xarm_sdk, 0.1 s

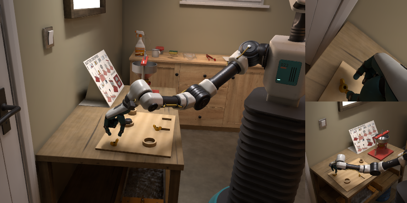R 581 -573 67, 0 0 -100, 43 -90 0, 15, tips 15 25 124, 15 68 125, 6 43 74, -10 40 66, -21 39 59. Base. Camera 1348 57 595, -81 -47 -36, -52 85 5
arm.set_servo_cartesian([580.7, -573.1, 67.4, -180.0, 0.0, 25.4])
arm.set_gripper_position(135)
arm.move_thumb(15.0, 25.3, 123.9)
arm.move_index(15.5, 67.9, 125.0)
arm.move_middle(6.1, 43.2, 73.7)
arm.move_ring(-9.8, 40.3, 65.6)
arm.move_little(-21.3, 39.3, 59.5)
base.move(0.0, 0.0, 0.0)

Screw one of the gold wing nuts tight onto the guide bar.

arm.set_servo_cartesian([581.2, -572.5, 64.9, -180.1, 0.0, 25.0])
arm.set_gripper_position(161)
arm.move_thumb(14.8, 23.3, 124.3)
arm.move_index(14.9, 70.1, 125.2)
arm.move_middle(6.0, 43.3, 74.2)
arm.move_ring(-9.9, 40.3, 66.0)
arm.move_little(-21.2, 39.3, 59.9)
